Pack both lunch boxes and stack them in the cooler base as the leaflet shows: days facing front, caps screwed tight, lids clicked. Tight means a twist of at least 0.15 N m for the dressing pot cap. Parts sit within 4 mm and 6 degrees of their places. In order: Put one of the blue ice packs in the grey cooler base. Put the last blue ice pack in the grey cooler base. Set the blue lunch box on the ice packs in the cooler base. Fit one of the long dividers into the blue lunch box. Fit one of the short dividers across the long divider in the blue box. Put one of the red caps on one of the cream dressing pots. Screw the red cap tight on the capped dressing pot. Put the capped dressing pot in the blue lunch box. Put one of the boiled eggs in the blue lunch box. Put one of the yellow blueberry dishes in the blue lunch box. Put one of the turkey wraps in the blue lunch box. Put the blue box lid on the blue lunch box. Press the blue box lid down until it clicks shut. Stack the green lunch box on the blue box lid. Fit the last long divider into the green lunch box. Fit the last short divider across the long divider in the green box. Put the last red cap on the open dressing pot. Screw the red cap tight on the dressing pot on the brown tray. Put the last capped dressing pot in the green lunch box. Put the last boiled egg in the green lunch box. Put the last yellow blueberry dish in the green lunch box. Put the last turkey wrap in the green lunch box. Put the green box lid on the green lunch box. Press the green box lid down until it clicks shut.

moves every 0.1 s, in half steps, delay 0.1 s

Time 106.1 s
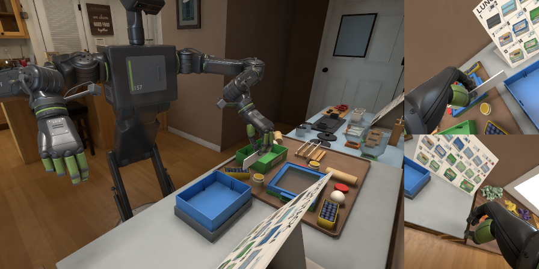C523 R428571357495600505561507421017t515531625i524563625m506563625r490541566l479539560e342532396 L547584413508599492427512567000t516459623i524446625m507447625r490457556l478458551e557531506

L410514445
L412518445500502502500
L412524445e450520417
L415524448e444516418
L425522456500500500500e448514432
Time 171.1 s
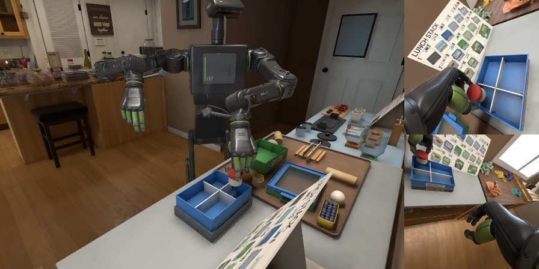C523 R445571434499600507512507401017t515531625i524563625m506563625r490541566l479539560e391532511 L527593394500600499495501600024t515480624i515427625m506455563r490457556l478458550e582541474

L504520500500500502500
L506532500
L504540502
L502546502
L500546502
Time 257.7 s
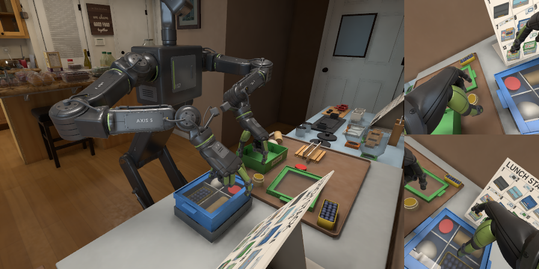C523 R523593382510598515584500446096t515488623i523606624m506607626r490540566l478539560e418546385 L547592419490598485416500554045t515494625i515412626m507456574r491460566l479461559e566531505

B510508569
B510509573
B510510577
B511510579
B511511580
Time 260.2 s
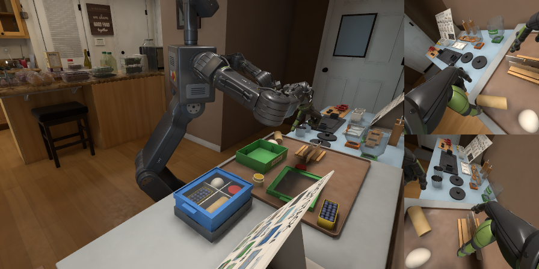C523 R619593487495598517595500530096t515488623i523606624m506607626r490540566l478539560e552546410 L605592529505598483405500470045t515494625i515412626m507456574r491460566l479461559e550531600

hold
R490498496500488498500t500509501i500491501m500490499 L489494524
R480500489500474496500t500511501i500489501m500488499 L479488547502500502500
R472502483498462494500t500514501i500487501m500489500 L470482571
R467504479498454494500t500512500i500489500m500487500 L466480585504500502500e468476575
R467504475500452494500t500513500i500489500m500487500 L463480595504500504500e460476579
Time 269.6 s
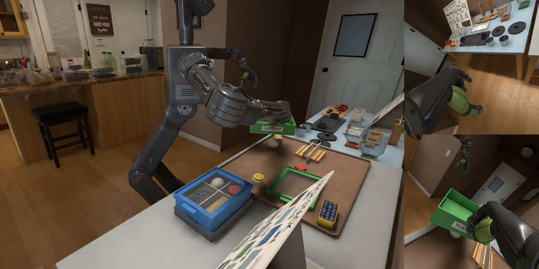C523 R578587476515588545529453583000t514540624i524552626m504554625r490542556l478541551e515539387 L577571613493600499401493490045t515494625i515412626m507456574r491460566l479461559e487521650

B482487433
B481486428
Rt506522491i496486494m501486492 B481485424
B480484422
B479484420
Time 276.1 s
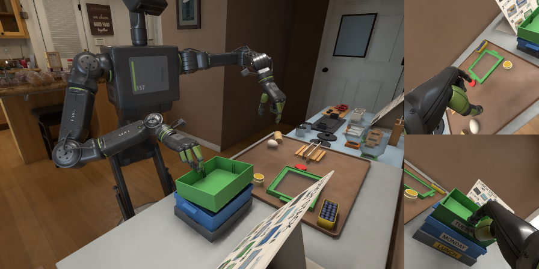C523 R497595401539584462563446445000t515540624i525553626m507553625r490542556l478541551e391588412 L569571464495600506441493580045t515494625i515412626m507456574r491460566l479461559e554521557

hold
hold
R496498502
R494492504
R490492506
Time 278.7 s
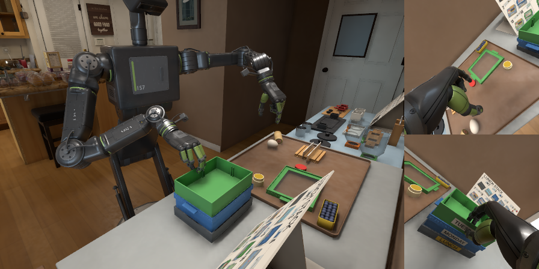C523 R496595402528591470568459440017t515531624i524564625m506563625r490540562l478540557e395587410 L569571464495600506441493580045t515494625i515412626m507456574r491460566l479461559e554521557

R498496500r500500502l500500502
Rr500500502
R498492500r500500502l500500501
R498486500r500500502
R498472500
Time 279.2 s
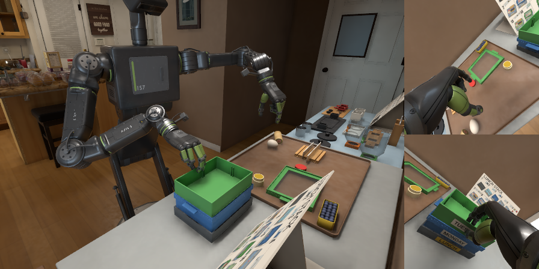C523 R496594402528591470568459440016t515531624i524562625m506563625r490540565l479539560e396587410 L569571464495600506441493580045t515494625i515412626m507456574r491460566l479461559e554521557

R498452500
R498444502e523482481
R496452502
R496470500
R498486500
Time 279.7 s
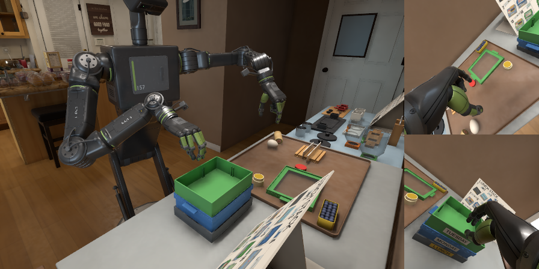C523 R496582402528591470568459440016t515531624i524562625m506563625r490540566l479539560e400583406 L569571464495600506441493580045t515494625i515412626m507456574r491460566l479461559e554521557

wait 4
Li500499500m500500501
Lt500504500i502495500m499499512
Lt500510499i505491500m498491532
Lt500515499i506489500m499462547
Lt500514498i506488499m501441537
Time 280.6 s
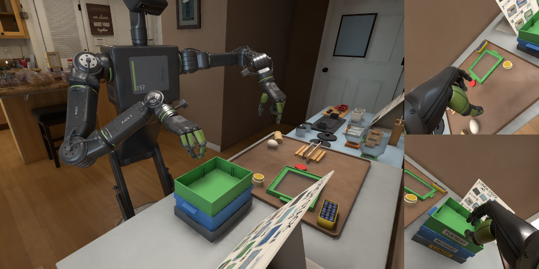C523 R496582402528591470568459440016t515531624i524562625m506563625r490540566l479539560e401583406 L569571464495600506441493580052t515498625i517407626m506456589r491460566l479461559e554521557

Li504492498m502456518
Lm501474501
Lm500489499
Li500499500
hold
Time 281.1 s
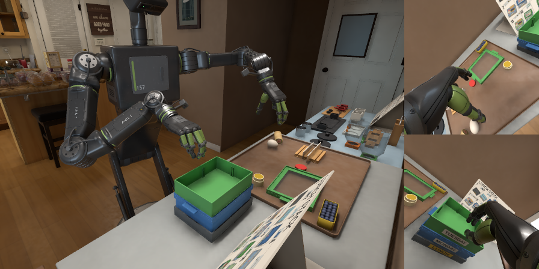C523 R496582402528591470568459440016t515531624i524562625m506563625r490540566l479539560e401583406 L569571464495600506441493580096t515512623i524395624m506397625r491460566l479461559e554521557

hold
hold
hold
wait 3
R480494483502500502500 L516508498498498498500t500486502i500513501m500509500
R463492463506502506500 L536518495498496498500t500483502i500515501m500512500
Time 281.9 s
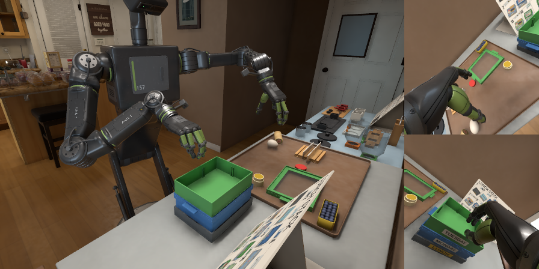C523 R496582401528591470569459440016t515531624i524562625m506563625r490540566l479539560e401583406 L569571464496600505441493580096t515512623i524395624m506394625r491460566l479461559e554521557

R450488445510506508500 L554528494496496496500i500513500m500512500
R438486432512506510500 L566534492494494496500t500490500i500511500m500512500
R430486428512506510500e439464468 L572538496494494496500t500491499i500512500m500512500
R426486430512506510500 L576538498494494494500t500489500i500512500m500512500
R424484436514508510500 L578538504494492492500t500489500i500512500m500512500
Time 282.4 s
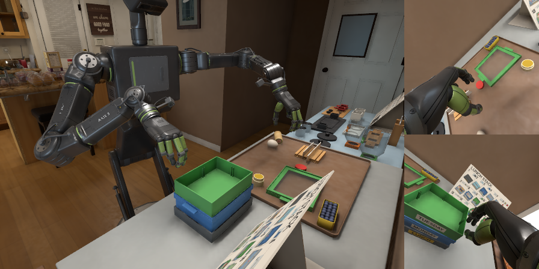C523 R480579384518596478568471433016t515531624i524562625m506563625r490540566l479539560e389576399 L587581462498600501437498577058t515490624i523418625m506415625r491460566l479461559e555523555

R420484438514508510500 L576540508492492494500t500490500i500512500m500512500
R416486444514506510500 L576542514492492494500t500491500i500512500m500512500
R413486447514508510500 L575542520494492494500t500490500i500512500m500512500
R411486451514508510500 L573540526494492494500t500490500i500505500m500511500
R407486457514506512500 L571538530492492492500t500491500i500504500m500506500e504506488
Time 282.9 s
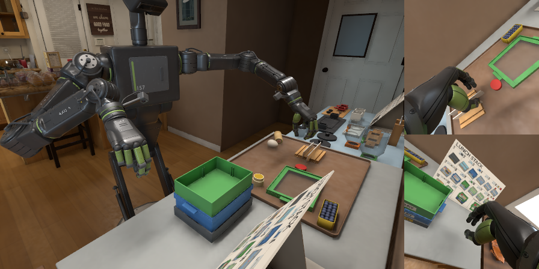C523 R457575369508599490565487425016t515531624i524562625m506563625r490540566l479539560e371566396 L609593465503600496431505572024t515475625i524437626m506434626r491460566l479461559e557526551

R405486461514506510500 L569536534494494492500t500495500i500502500m500504500
R407486465514508508500 L565534536494494494500t500498499m500502499
R419490472512506508500 L553530532496494494500t501493498i499505499m500505498r499499499l500499499
R435492478510504508500 L541522527496494494500t500499500i500501500m500501500r500500501l500499500
R454494485506504506500 L527516519i500499500r500500501
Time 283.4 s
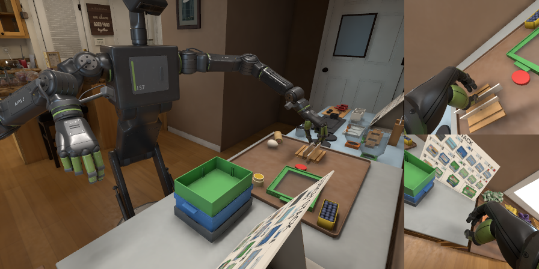C523 R434572360499600502562502421016t515531624i524562625m506563625r490540566l479539560e353554398 L627602474509599491427513568009t515465624i523442625m506441624r490460565l479461559e558529547

R472494493 L518510513498498498500m500498501l500500501
R486496498
R494498500502500500500 L502498502
hold
hold
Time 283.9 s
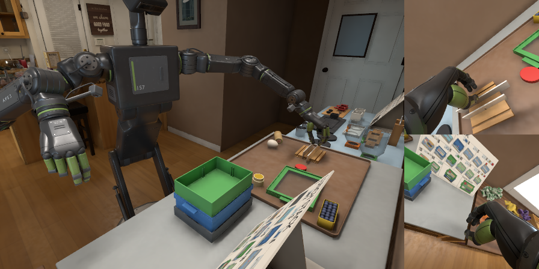C523 R428572358497600505560506421016t515531624i524562625m506563625r490540566l479539560e348550400 L630605476511599490427514566012t515467625i523440625m506440625r490460566l479461560e558531545

hold
hold
R498500502 L496496500
L494496500
R496500502
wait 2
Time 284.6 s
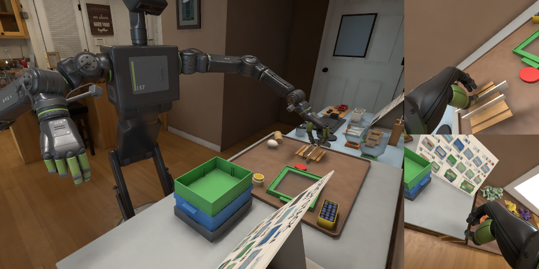C523 R428572358497600505560506421016t515531624i524562625m506563625r490540566l479539560e348550400 L630605476511599490427514566012t515467625i523439625m506440625r490460566l479461560e558530546

hold
L500510508
L502524514500498502500
L502534512
L500534506
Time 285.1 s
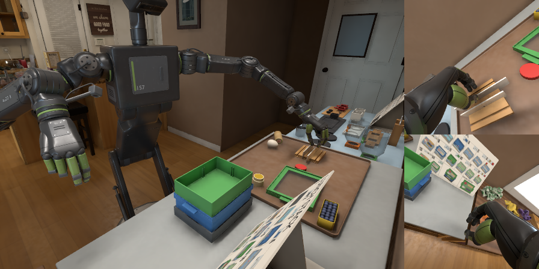C523 R428572358497600505560506421016t515531624i524562625m506563625r490540566l479539560e348550400 L630608478510599490426514566012t515467625i523439625m506440625r490460566l479461560e558532545

L498526504
L498514502
hold
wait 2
Lt500494500i500505500m500505500
hold
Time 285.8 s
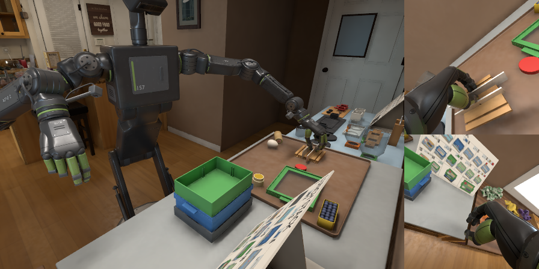C523 R428572358497600505560506421016t515531624i524562625m506563625r490540566l479539560e348550400 L631614478510599490426514566012t515466624i523439625m506440625r490460566l479461560e558535543

Lt500494500i500505500m500505500
Lt500495500i500506500m500506500
L498492500t500497500
L498480502t501494498i500502499m500502498r500500499
L494462500t502485494i499504497m500504496r500500497l500500498
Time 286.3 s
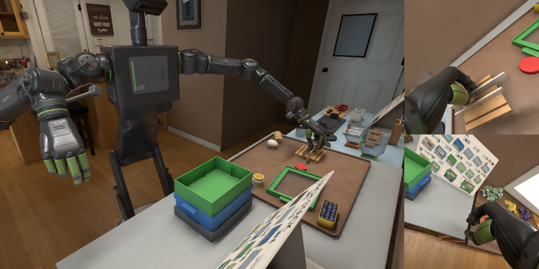C523 R428572358497600505560506421016t515531624i524562625m506563625r490540566l479539560e348550400 L631613478510599490426514566000t515462625i524446626m506446626r490460566l479461560e558534543

L490442494t503477490i498508496m499508495
L473432481i497510496m499510495r500500497l501500497e497466522
L447432464i497511496r500500497
L427438450r500500497l501499498
L422446444i498511495r500500497l500500498
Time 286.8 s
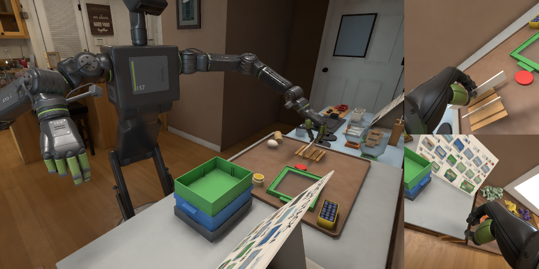C523 R428572358497600505560506421016t515531624i524562625m506563625r490540566l479539560e348550400 L624599474510599490426514566000t515458624i523445626m506446625r490460562l479460557e557527549

L420450442t502480492r500500497l500500498
L418456442
L416460442502502502500r500499497l500499498
L414462439e511488472
L414466439e509488464
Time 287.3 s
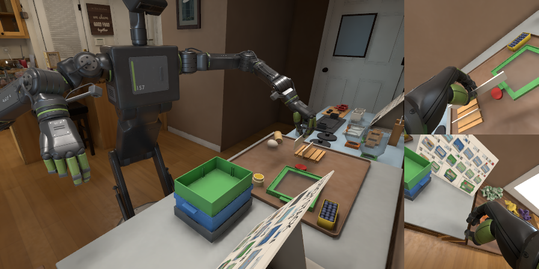C523 R428572358497600505560506421016t515531624i524562625m506563625r490540566l479539560e348550400 L603586458510599491426513566000t515458624i524446625m506446625r491460558l479460554e557525549

L414468439r499499499l500499498e511490454
L414472439e511492448
L412472439e510488440
L412478439r500498499e508486430
Re500498498 L412480439
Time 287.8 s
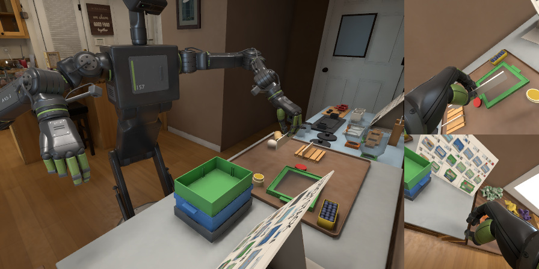C523 R428572358497600505560506421016t515531624i524562625m506563625r490540566l479539560e348550400 L579578440509599491426513566000t515458624i524446625m506446625r490459556l478458551e560522537

L412482439502500502500
L412486437
L412490437
L412490439500502500500
L412494439500502502500e479492407
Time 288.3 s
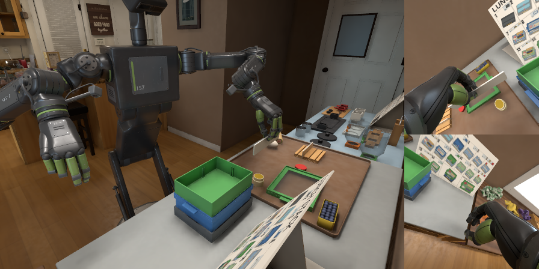C523 R428572358497600505560506421016t515531624i524562625m506563625r490540566l479539560e348550400 L555575423508599492426512566000t515458624i524446625m506446625r490457556l478458551e560519514

L412498439
L412502439
L412506439
L412512439e453506411
L412514441e444506412
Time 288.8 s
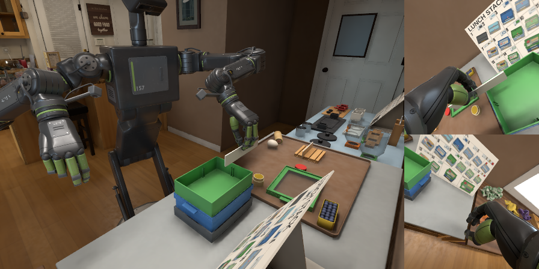C523 R428572358497600505560506421016t515531624i524562625m506563625r490540566l479539560e348550400 L531575405508599492427511567000t515458624i524446625m506446625r490457556l478458551e552520488

L419514448500502500500e442510420
Re502500500 L433514456e450512439
L453510469
L470508483
L484498492
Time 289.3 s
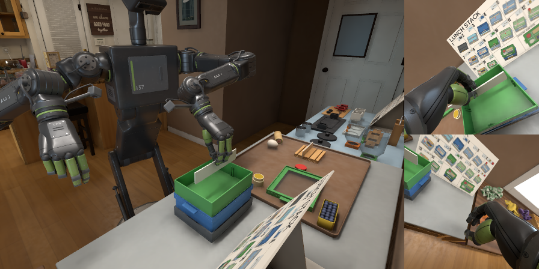C523 R428573358497600505560506421016t515531624i524562625m506563625r490540566l479539560e348550400 L511580391508599493427510568000t515458624i524446625m506446625r490457556l478458551e539522469

L494500498
hold
hold
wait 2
L502496504
L504496506
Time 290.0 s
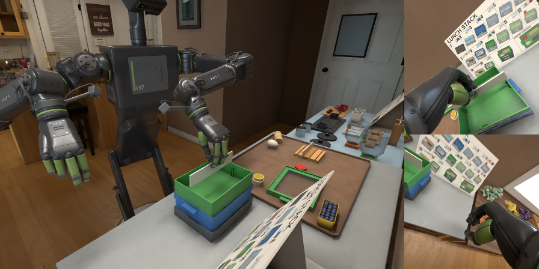C523 R428572358497600505560506421016t515531624i524562625m506563625r490540566l479539560e348550400 L509580389507599493427510568000t515458624i524446625m506446625r490457556l478458551e537523468

hold
L502498504
hold
hold
L504506506500498504500
L506516508498498506500
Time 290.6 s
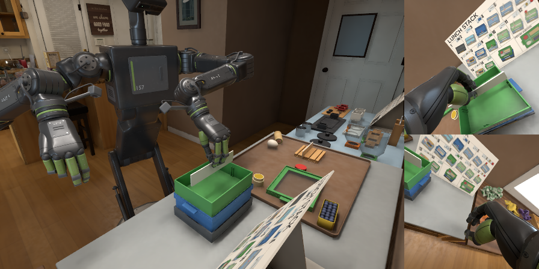C523 R428572358497600505560506421016t515531624i524562625m506563625r490540566l479539560e348550400 L510580389507599493427511568000t515458624i524446625m506446625r490457556l478458551e537523468

L506518506496498504500
L504516506496500504500
L504512506498500502500
L504506506
L500504502504500496500
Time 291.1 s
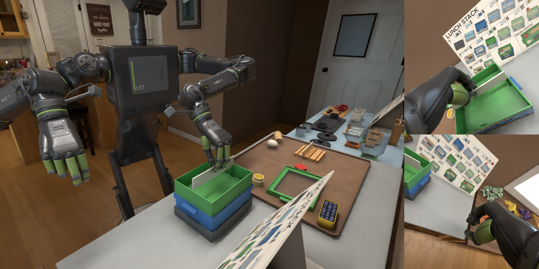C523 R428572358497600505560506421016t515531624i524562625m506563625r490540566l479539560e348550400 L511585390504599490426509567000t515458624i524446625m506446625r490457556l478458551e539526470

L498506500506500494500
L498502500504500496500
L500500502502500498500
hold
hold
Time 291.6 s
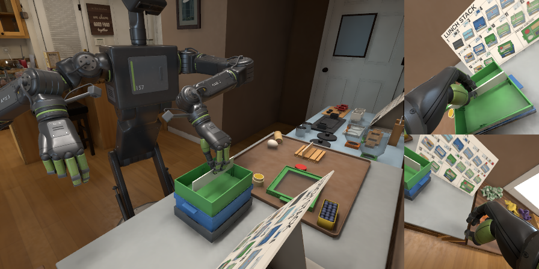C523 R428572358497600505560506421016t515531624i524562625m506563625r490540566l479539560e348550400 L511586390507600494426509567000t515458624i524446625m506446625r490457556l478458551e537526468

hold
L500498502500500498500
hold
L500502502
L500506504
L500510504
